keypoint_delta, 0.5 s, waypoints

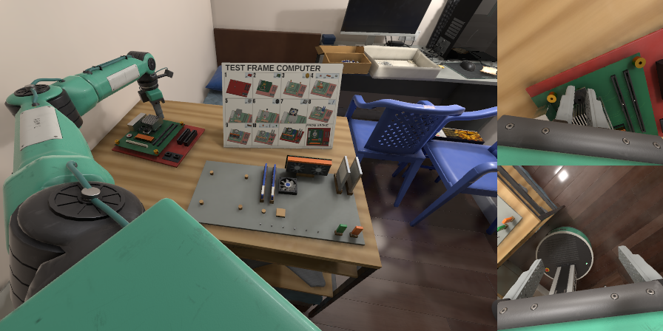R 430 290 66, 0 100 0, 77 0 -64, 110. L -369 514 764, 0 100 0, 60 0 -80, 17. Base. Head 40 47. Camera 574, 0 73 68, 100 0 0

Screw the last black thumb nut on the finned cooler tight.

R500500499500500501500500501 L495501502514499529484499472 B500500500 E499500
